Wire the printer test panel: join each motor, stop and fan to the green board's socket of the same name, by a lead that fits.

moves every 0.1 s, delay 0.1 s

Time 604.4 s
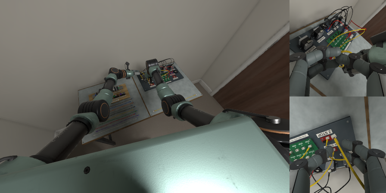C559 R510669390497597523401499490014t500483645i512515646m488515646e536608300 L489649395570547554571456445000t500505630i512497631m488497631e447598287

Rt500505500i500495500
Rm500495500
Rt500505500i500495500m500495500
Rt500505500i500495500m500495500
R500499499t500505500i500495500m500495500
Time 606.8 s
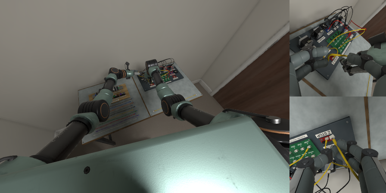C559 R510670390497597523401499490000t500494645i512507647m488504646e536608300 L489649395570547554571456445032t500525630i512475630m488475630e447598287

Li500503500m500503500
Lm500505501
Li500504500
hold
L499497497m500501500
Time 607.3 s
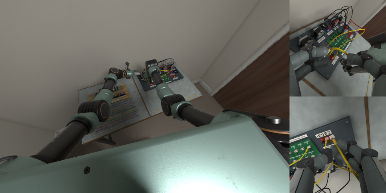C559 R510670390497597523401499490000t500494645i512507647m488504646e536608300 L489649395570547554571456445030t500524629i512477630m488477631e447598287

hold
R500498498 L496496495
R500497498 L493494492
R500495498 L488491488
R500491499 L484488485
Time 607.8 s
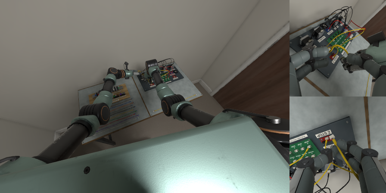C559 R510669390497597523401499490000t500494645i512507647m488504646e536608300 L487648394570547554571456445029t500524629i512478630m488477631e447600285

R500485499 L481486484
R500480499 L480486483
R500482498 L485488486
R500490498 L493494492
hold
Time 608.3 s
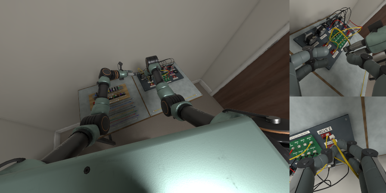C559 R510662390497597523401499490000t500494645i512507647m488504646e535608300 L479642387570547554571456445029t500524629i512478630m488477631e446610276

hold
hold
hold
R505501494501501503500 L486496483503503505500
R510504490502502506500 L472494467506505511500
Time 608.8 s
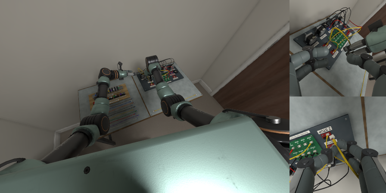C559 R510662390497597523401499490000t500494645i512507647m488504646e535608300 L479642387570547554571456445029t500524629i512478630m488477631e446610276

R513506487503502507500 L466493457506506514500
R512505487504502508500 L468492456505506514500
R514508486504503509500 L471493459504506513500
R519512485505504511500 L471494461504506513500
R523514481506505513500 L473494463504505512500
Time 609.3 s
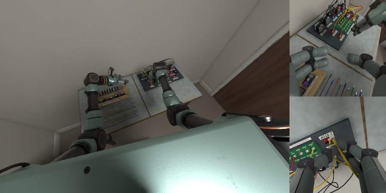C559 R516666384484594529401485494000t500494645i512507647m488504646e543617291 L462639367563558552573480434029t500524629i512478630m488477631e442621261

R525513477506505514500 L475494464504505512500
R524509472507504515500 L476494463504506512500
R521504472507503515500 L479493465504506511500
R513501480504502510500 L487495477502504507500
L495498491
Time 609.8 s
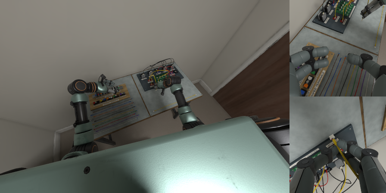C559 R527671373464584541408462498000t500494645i512507647m488504646e563627272 L449636349555566551569500427029t500524629i512478630m488477631e433626247

hold
R499501501
hold
L501498498
hold
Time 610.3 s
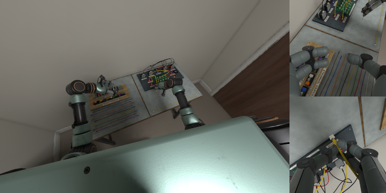C559 R528671372463583541408460498000t500494645i512507647m488504646e566627269 L449637348555567550568500427029t500524629i512478630m488477631e432626245

R501499497
L500499499
hold
hold
hold
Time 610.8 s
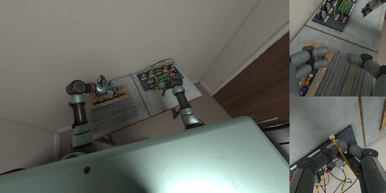C559 R528671372463583541408461498000t500494645i512507647m488504646e566627269 L449636348555567550568500427029t500524629i512478630m488477631e432626246

B502497500
B507488500
B515474500
B523461500
L507500504500500501500 B529452500
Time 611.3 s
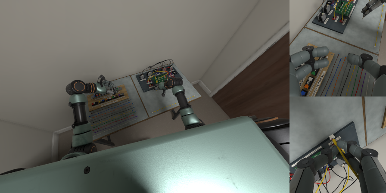C559 R529671373464583542408461498000t500494645i512507647m488504646e567627270 L450636349555566551568500427029t500524629i512478630m488477631e433626247

B531450500
B530451500
R497497496 B526456500
B519467500
B512479500
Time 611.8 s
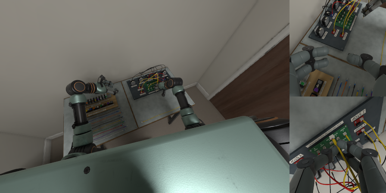C560 R527672371463583541408460498000t500494645i512507647m488504646e563627266 L448636347554567550568500427029t500524629i512478630m488477631e430626242

hold
hold
hold
hold
hold
